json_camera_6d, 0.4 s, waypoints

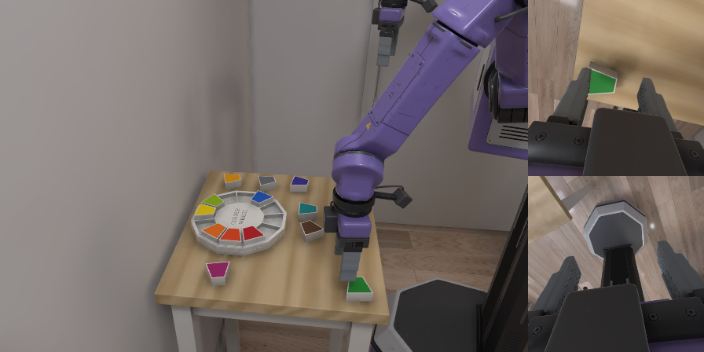R 319 -313 1108, 1 85 52, 40 -48 78, 94. L 149 156 780, 0 85 52, 2 -52 85, 58. Camera 606, -1 -85 -52
{"right": {"position": [0.319, -0.313, 1.108], "rotation": [-0.917, -0.200, 0.345, 0.399, -0.480, 0.781], "gripper": 0.094}, "left": {"position": [0.149, 0.156, 0.780], "rotation": [-1.000, -0.009, 0.014, 0.017, -0.524, 0.851], "gripper": 0.058}}

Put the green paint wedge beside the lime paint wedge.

{"right": {"position": [0.319, -0.313, 1.108], "rotation": [-0.917, -0.201, 0.345, 0.399, -0.480, 0.781], "gripper": 0.094}, "left": {"position": [0.175, 0.175, 0.773], "rotation": [-1.000, 0.010, 0.001, -0.004, -0.519, 0.854], "gripper": 0.058}}
